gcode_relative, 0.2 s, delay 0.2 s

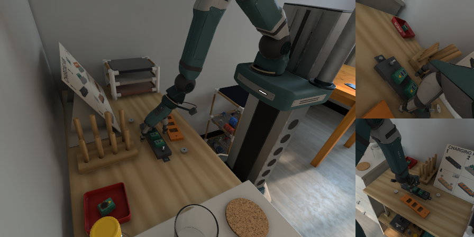R 556 14 810, 4 -13 -99, 98 18 2, 57, tips 16 -1 124, 16 97 125, 7 44 70. Camera 727 548 1298, -36 -73 -58, -92 39 8

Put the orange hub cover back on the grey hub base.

G91 G1 X0.2 Y0.0 Z1.9 A0.0 B0.0 C0.0 S52.9
M100 (middle) 0.0 -0.4 0.9
